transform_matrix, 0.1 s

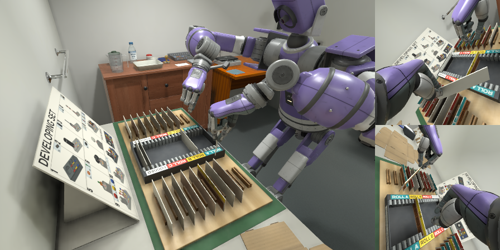R 527 -32 1025, 20 -4 -98, 71 69 12, 3, tips 15 34 125, 16 59 125, 7 44 74, -10 40 66. L 546 163 1028, 16 0 -99, -83 54 -14, 0, tips 15 -40 124, 17 -52 126, 6 -45 63, -10 -42 56. Base. Camera 824 536 1348, -38 -76 -52, -90 44 0
right matrix: -0.676 0.709 0.202 0.527 0.718 0.695 -0.038 -0.032 -0.167 0.119 -0.979 1.025; gripper: 0.003; thumb: 0.015 0.034 0.125; index: 0.016 0.059 0.125; middle: 0.007 0.044 0.074; ring: -0.010 0.040 0.066
left matrix: -0.529 -0.833 0.164 0.546 -0.844 0.536 -0.004 0.163 -0.084 -0.140 -0.987 1.028; gripper: 0.000; thumb: 0.015 -0.040 0.124; index: 0.017 -0.052 0.126; middle: 0.006 -0.045 0.063; ring: -0.010 -0.042 0.056
base: 0.000 0.000 0.000

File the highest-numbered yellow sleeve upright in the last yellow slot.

right matrix: -0.774 0.599 0.206 0.524 0.605 0.795 -0.035 -0.035 -0.185 0.098 -0.978 1.035; ring: -0.010 0.040 0.065
left matrix: -0.653 -0.735 0.185 0.557 -0.750 0.662 -0.016 0.133 -0.110 -0.149 -0.983 1.030; thumb: 0.016 -0.050 0.121; index: 0.019 -0.041 0.121; middle: 0.007 -0.045 0.063
